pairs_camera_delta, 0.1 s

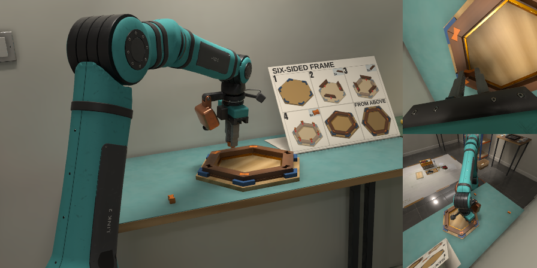R 92 19 1362, 0 92 40, 40 37 -84, 23. Camera 455, -6 -96 -26

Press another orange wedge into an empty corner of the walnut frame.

position x=+78 y=-1 z=-17 rotation rx=+0.2 ry=+2.5 rz=+0.5 grip=-23
